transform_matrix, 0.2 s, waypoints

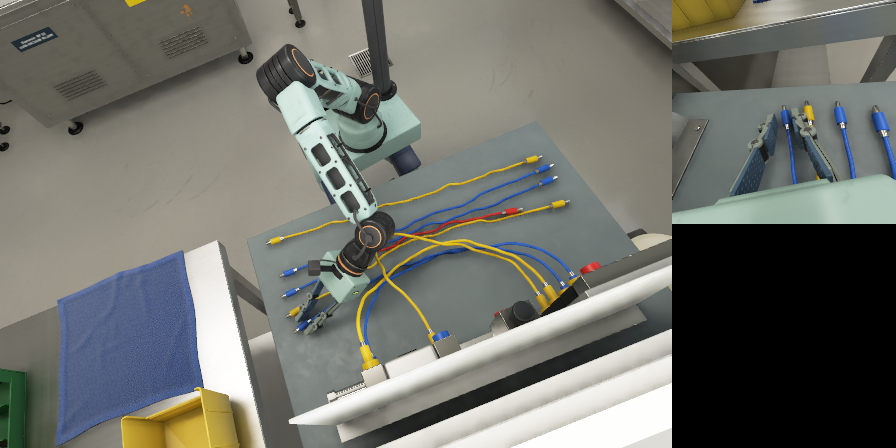R 500 -383 24, 11 -76 -63, -99 -15 0, 25. Camera 803 -270 934, -47 5 -88, 45 87 -19
matrix: 0.095 -0.989 0.112 0.500 -0.627 -0.147 -0.765 -0.383 0.773 0.002 -0.634 0.024; gripper: 0.025

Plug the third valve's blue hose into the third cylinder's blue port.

matrix: 0.095 -0.989 0.111 0.500 -0.628 -0.146 -0.764 -0.383 0.772 0.003 -0.635 0.024; gripper: 0.000
